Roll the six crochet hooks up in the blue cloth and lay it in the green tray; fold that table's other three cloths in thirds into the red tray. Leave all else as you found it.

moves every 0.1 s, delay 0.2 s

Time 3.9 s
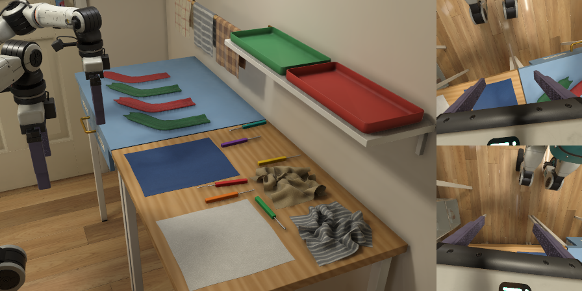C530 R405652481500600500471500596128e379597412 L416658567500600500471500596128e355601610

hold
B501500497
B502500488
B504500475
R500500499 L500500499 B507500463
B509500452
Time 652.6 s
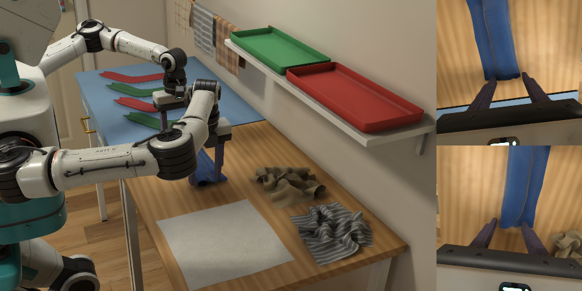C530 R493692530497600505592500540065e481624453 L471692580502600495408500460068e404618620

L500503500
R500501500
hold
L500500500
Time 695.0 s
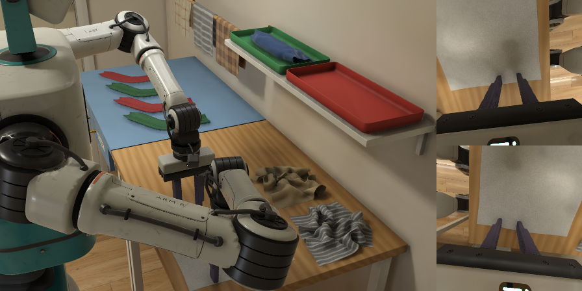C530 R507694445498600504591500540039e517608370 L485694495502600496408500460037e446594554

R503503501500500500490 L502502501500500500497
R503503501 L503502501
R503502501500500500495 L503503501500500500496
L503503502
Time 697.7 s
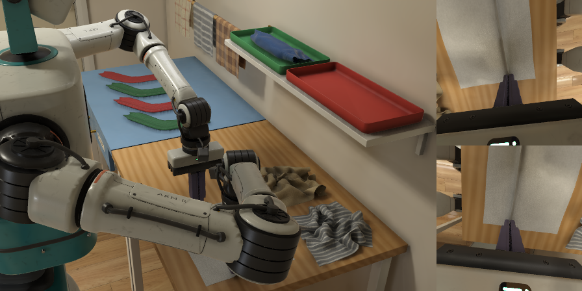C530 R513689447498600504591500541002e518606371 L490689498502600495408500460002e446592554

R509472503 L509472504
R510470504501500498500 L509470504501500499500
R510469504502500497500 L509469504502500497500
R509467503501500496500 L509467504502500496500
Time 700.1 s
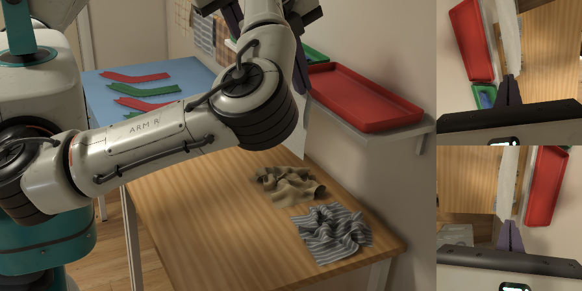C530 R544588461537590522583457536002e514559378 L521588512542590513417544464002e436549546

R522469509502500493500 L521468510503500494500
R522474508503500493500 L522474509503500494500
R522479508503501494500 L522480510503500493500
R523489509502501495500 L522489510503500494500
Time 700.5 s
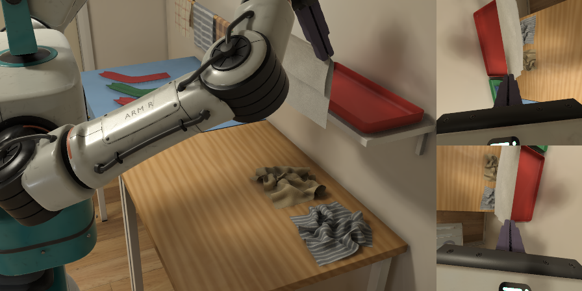C530 R553574465545586525579449534002e511554384 L531574516549586517421551466002e439546541

R523498509501500495500 L522497510502500496500
R524502509501500496500 L523502510501499497500
R525503509501500497500 L524503510501499496500
R525503509501500496500 L523502511502500496500
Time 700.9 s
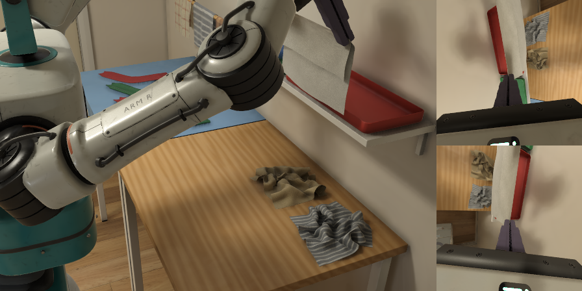C530 R563571469550582527576443533002e510553388 L540571520554582519425557467002e443546538

R523503509502501496500 L523502511502500497500
R522503508502501496500 L521503510502500497500
R521503507501500496500 L519503509502500496500
R517502506501500497500 L516502508502500496500
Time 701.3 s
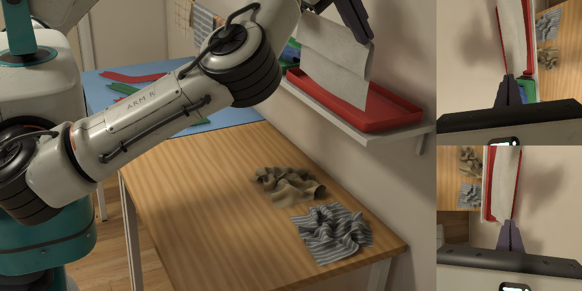C530 R573572473554579529573439531002e510555393 L550572524557579520427561468002e447548535

R513502505501500497500 L513502507501500497500
R508502502
L502501502
hold
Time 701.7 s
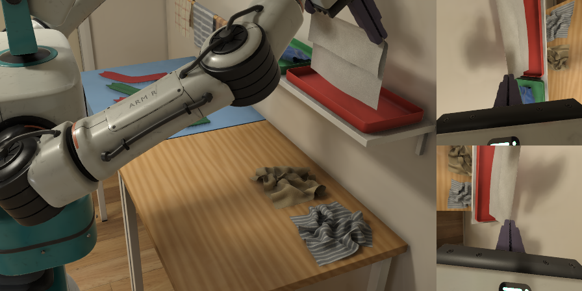C530 R578573476556577530571436531002e511556396 L556572527561577521430564470002e449550535

L500501501
hold
hold
hold
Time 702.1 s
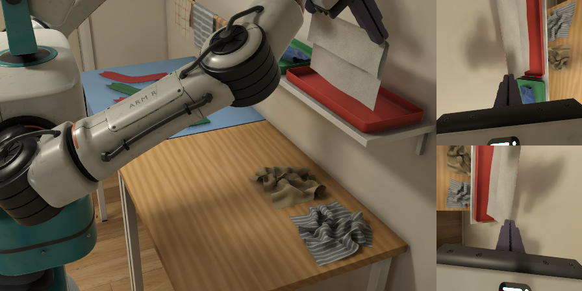C530 R578573476557577530570436531002e511556396 L556572527561576521430564470002e449550535

hold
hold
hold
hold
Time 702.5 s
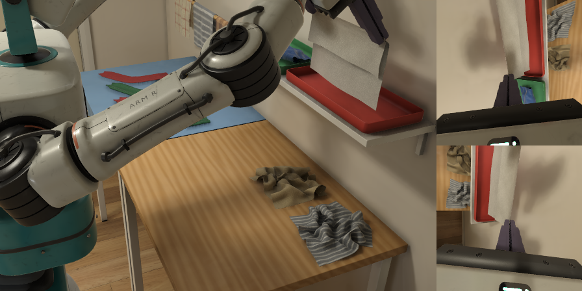C530 R578573476557577530570436531002e511556396 L556572527561576521430564470002e449550535

hold
hold
hold
hold
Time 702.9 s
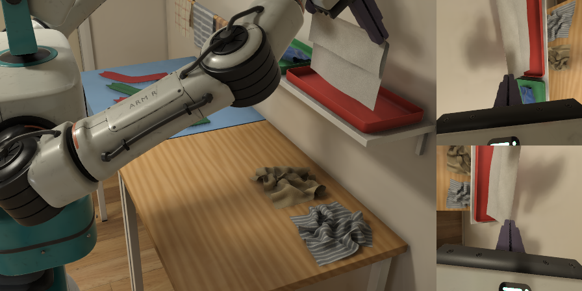C530 R578573476557577530570436531002e511556396 L556572527561576521430564470002e449550535

hold
hold
hold
R500504500 L499505501
R498507500500501499500 L499509501
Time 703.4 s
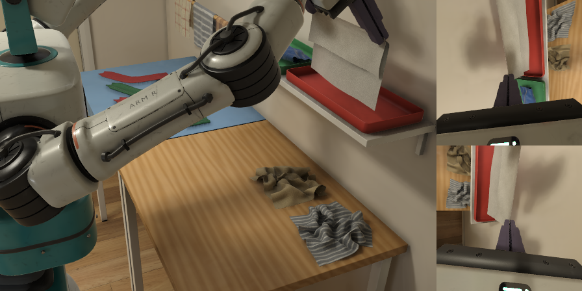C530 R578573476557577530570436531002e511556396 L556572527561576521430564470002e449550535

R498510500 L499511501500499500500
R499511500 L500512500
R502511501 L502511501
R505510502 L505510503
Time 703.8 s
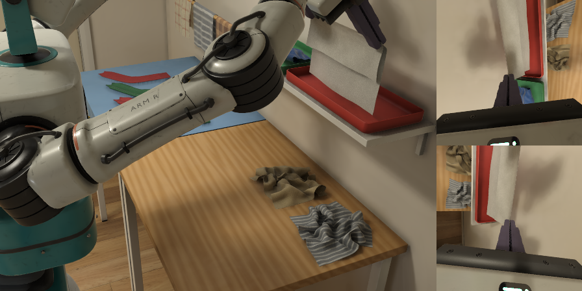C530 R578576476558576530570435530002e512558394 L555576527561576522430564469002e449551537

R507509503 L507509504
R508508503 L508508504
R509509503 L509509504
R511510504 L510510504501500499500
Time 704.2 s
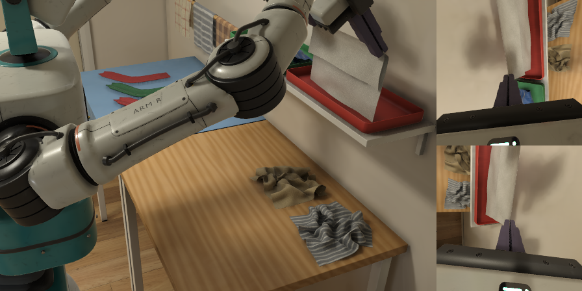C530 R580580477557576530570435530002e513560395 L558580528561577522430564469002e450553536

R512511504500500499500 L511511505
R512512504 L512512506
R512513505 L512512506
R513513505501501499500 L512513506501499499500
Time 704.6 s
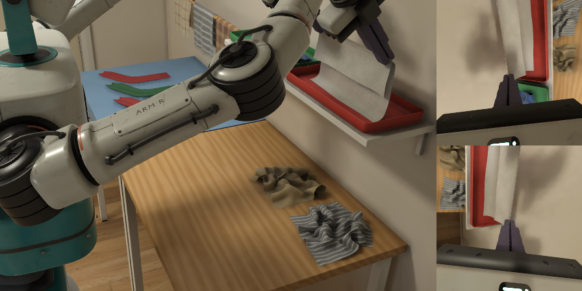C530 R585585479558576530570435530002e513562398 L563585530561576522430565470002e453556535

R513512505 L512513506
R513512504500500499500 L513512505500500499500
R512511504 L512511505500500499500
R511511504500500499500 L511510505
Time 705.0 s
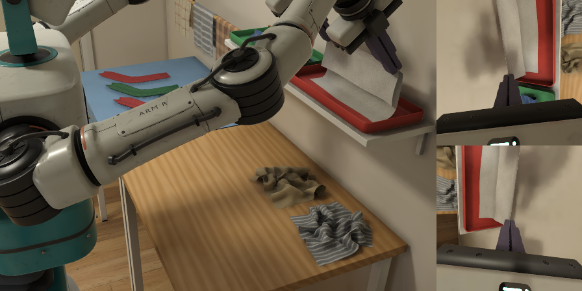C530 R591591481559575530569434530002e513566402 L568591532561576523431565469002e456560534

R510510504 L510510505501500499500
R510509503500500499500 L509509504
R508507503 L508507504501500499500
R506506502500501499500 L506506504
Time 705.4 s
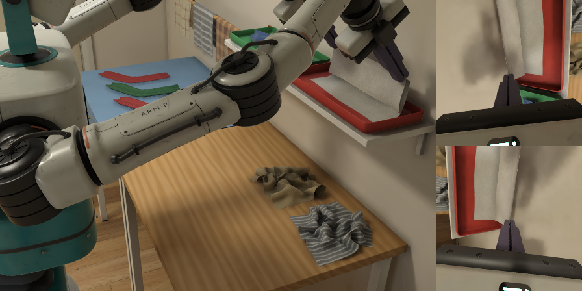C530 R595595483559575530569434530002e513568406 L573595534562575523432566470002e459563532

R504503501 L503503502
R502501500500500499500
hold
hold
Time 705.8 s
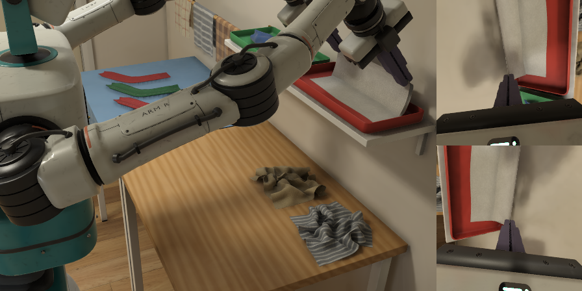C530 R597597484560574530568433529002e513569407 L575597535563574523432567470002e460564531

hold
R496501499 L497501500
R493503498 L494503498
R492505496500500501500 L492504496500500499500e492496511
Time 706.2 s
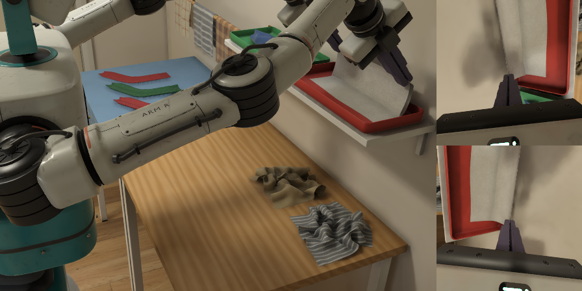C530 R597597484560574530568433529002e513569406 L574597535563574523432567470002e460564532

R490506496 L491505496e491495511
R490506496 L490507496499500500500
R490507496 L490508496499500501500
R490508496500500501500 L490508496
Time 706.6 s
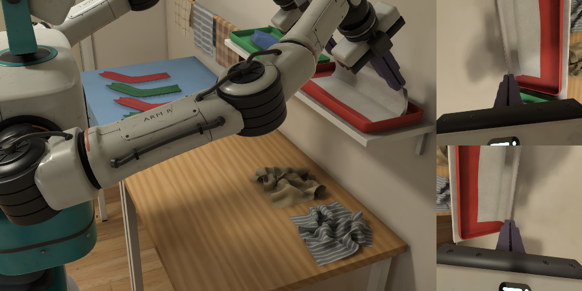C530 R593600482560574530568433529002e515570400 L570600533564574523433568470002e456563536

R490509496 L490508496500500501500
R490509496 L490508496500500501500
R489509496499500501500 L490509495499500501500
R489511495499500502500 L489511495499500502500
